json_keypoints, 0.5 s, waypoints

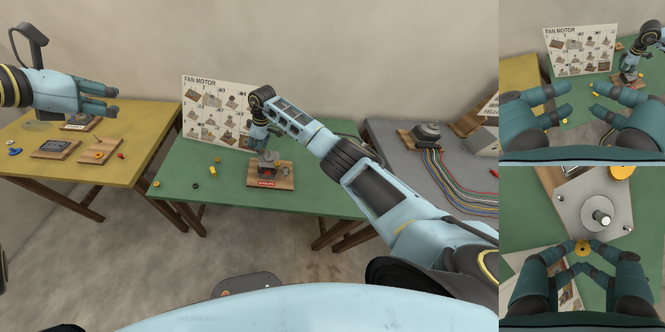R 594 -133 939, 0 1 -100, -78 62 0, 16, tips 18 -15 130, 19 17 131, -19 5 127, -19 -5 126. L 522 225 1238, 67 -47 -57, -58 -82 0, 24, tips 19 20 109, 19 -20 109, -19 -20 109, -19 20 109. Base. Camera 126 -12 1443, 60 -11 -79, -17 -99 0
{"right": {"points": [594.1, -133.8, 1059.0, 608.5, -144.5, 938.9, 580.0, -121.9, 939.0], "thumb": [18.4, -15.4, 129.6], "index": [18.6, 17.1, 131.0], "middle": [-18.6, 4.8, 126.6], "ring": [-18.6, -4.8, 126.4]}, "left": {"points": [441.7, 281.8, 1306.0, 509.6, 207.0, 1237.7, 534.9, 242.8, 1237.6], "thumb": [18.6, 20.2, 109.0], "index": [18.6, -19.9, 109.2], "middle": [-18.6, -20.4, 108.9], "ring": [-18.6, 20.5, 108.8]}, "base": [0.0, 0.0, 0.000]}

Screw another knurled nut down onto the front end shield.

{"right": {"points": [597.3, -134.8, 1059.3, 605.3, -142.2, 939.3, 590.5, -126.6, 939.3], "thumb": [18.6, 11.7, 114.9], "index": [18.6, -26.3, 99.5], "middle": [-18.6, -23.4, 104.8], "ring": [-18.6, 22.9, 105.1]}, "left": {"points": [442.7, 282.1, 1305.6, 510.5, 207.2, 1237.3, 535.9, 243.1, 1237.2], "thumb": [18.6, 20.4, 108.9], "index": [18.6, -20.0, 109.1], "middle": [-18.6, -20.1, 108.7], "ring": [-18.6, 20.5, 108.7]}}
